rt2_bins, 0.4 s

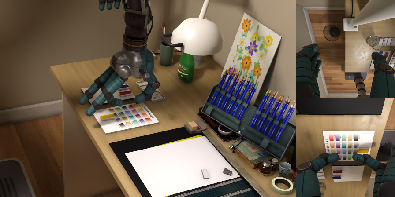R 636 -211 54, -3 1 -100, -100 -1 3, 47, tips 0 -39 208, 37 164 206, 0 37 211, -37 164 206. L 782 246 205, 0 0 -100, 0 -100 0, 202, tips 0 120 232, 37 -117 234, 0 -117 234, -37 -117 234. Camera -16 -1586 1030, 40 75 -53, 90 -43 7

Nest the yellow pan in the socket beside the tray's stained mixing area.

0 110 127 125 128 128 128 194 128 128 128 128 128 128 128 128 128 128 128 128 128 128 128 128 128 128 0 128 128 128 128 128 128 128 128 128 128 128 128
